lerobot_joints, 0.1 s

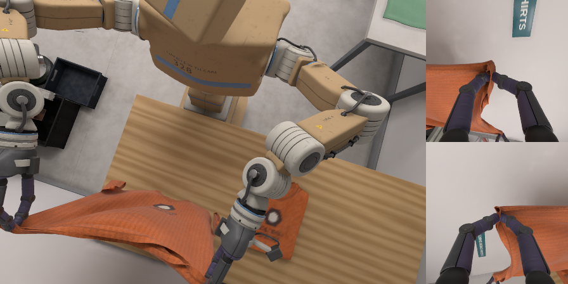R joints 139 29 -98 79 -54 -16 -47, 610 -197 751, 97 17 -17, -17 -3 -99, 0, tips 0 -3 144, 0 8 149. L joints 141 28 -102 80 -52 -14 -45, 608 194 751, 97 -17 -17, 17 -3 99, 0, tips 0 -4 142, 0 -13 150. Torso joints 610. Base. Camera 388 135 1216, -10 -3 -99, -31 95 0
{"right_j1.pos": 139.0, "right_j2.pos": 28.7, "right_j3.pos": -98.2, "right_j4.pos": 79.5, "right_j5.pos": -53.6, "right_j6.pos": -15.7, "right_j7.pos": -47.0, "right_grip.pos": 0, "right_thumb_x.pos": 0.0, "right_thumb_y.pos": -2.6, "right_thumb_z.pos": 144.3, "right_index_x.pos": 0.0, "right_index_y.pos": 7.9, "right_index_z.pos": 148.6, "left_j1.pos": 140.9, "left_j2.pos": 28.1, "left_j3.pos": -101.5, "left_j4.pos": 79.9, "left_j5.pos": -52.1, "left_j6.pos": -14.2, "left_j7.pos": -45.2, "left_grip.pos": 0, "left_thumb_x.pos": 0.0, "left_thumb_y.pos": -4.4, "left_thumb_z.pos": 141.5, "left_index_x.pos": 0.0, "left_index_y.pos": -13.3, "left_index_z.pos": 150.2, "t1.pos": 610.4, "forward.pos": 0.0, "left.pos": 0.0, "turn_left.pos": 0.0}

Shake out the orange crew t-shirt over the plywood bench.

{"right_j1.pos": 133.0, "right_j2.pos": 26.5, "right_j3.pos": -100.2, "right_j4.pos": 71.3, "right_j5.pos": -42.5, "right_j6.pos": -17.4, "right_j7.pos": -54.5, "right_grip.pos": 0, "right_thumb_x.pos": 0.0, "right_thumb_y.pos": 24.6, "right_thumb_z.pos": 125.6, "right_index_x.pos": 0.0, "right_index_y.pos": -38.7, "right_index_z.pos": 112.6, "left_j1.pos": 134.5, "left_j2.pos": 25.5, "left_j3.pos": -103.5, "left_j4.pos": 70.9, "left_j5.pos": -41.2, "left_j6.pos": -15.9, "left_j7.pos": -52.6, "left_grip.pos": 0, "left_thumb_x.pos": 0.0, "left_thumb_y.pos": -25.0, "left_thumb_z.pos": 127.5, "left_index_x.pos": 0.0, "left_index_y.pos": 36.8, "left_index_z.pos": 112.1, "t1.pos": 610.4, "forward.pos": 0.2, "left.pos": 0.0, "turn_left.pos": 0.0}
